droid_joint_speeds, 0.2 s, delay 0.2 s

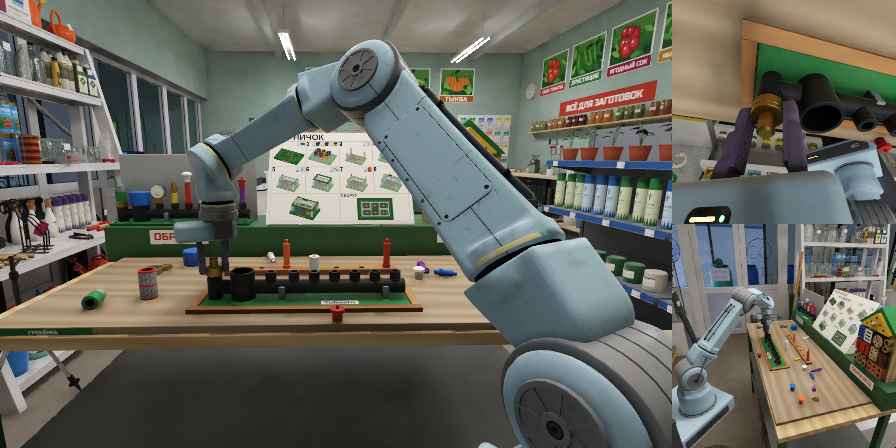R joints 19 43 34 78 -47 79 -166, 650 -4 87, 0 -1 -100, -33 -94 0, 29. Torso joints 448. Base. Camera 42 324 288, 67 -72 -18, -73 -69 0

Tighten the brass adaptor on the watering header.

[-0.10, -0.08, -0.19, 0.07, 0.15, -0.09, 0.90, 0.75, 0.000, 0.000, 0.000, 0.00]
